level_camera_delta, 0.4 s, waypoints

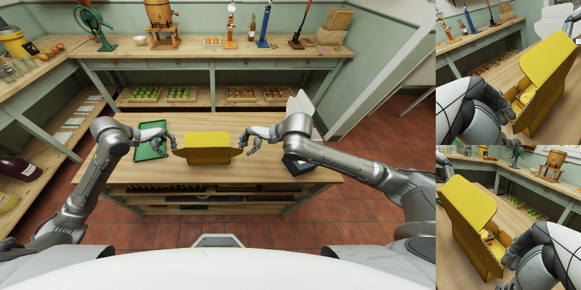R 120 511 373, -31 94 -16, -50 -1 87, 28, tips 15 28 134, 25 73 136, 7 73 136, -12 74 132. L -208 510 364, 32 94 -15, -45 1 -89, 29, tips 15 -28 134, 26 -73 135, 7 -74 135, -11 -43 71. Base. Head 0 52. Camera 1475, 0 79 61, 100 0 0

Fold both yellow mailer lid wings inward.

R477499505499500500482t502509500i500490500m500490500r500490500 L523499507500501500486t502492500i500507500m500508500r500500500 B500500500 E500499
